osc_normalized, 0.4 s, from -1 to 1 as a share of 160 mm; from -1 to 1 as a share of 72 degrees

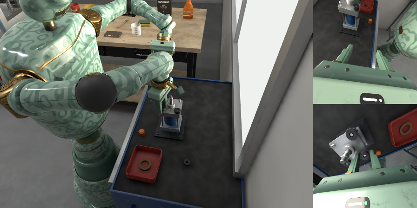R 424 -27 143, 0 0 -100, -26 -97 0, 30. L 363 225 152, -1 -77 -64, -100 0 1, 70. Base. Camera 575 -636 795, -19 68 -71, 97 22 -5

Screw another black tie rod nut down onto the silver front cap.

[0.001, 0.004, 0.000, 0.000, 0.002, 0.238, 0.73, 0.000, 0.000, 0.000, 0.000, 0.000, 0.000, -0.27, 0.000, 0.000, 0.000]
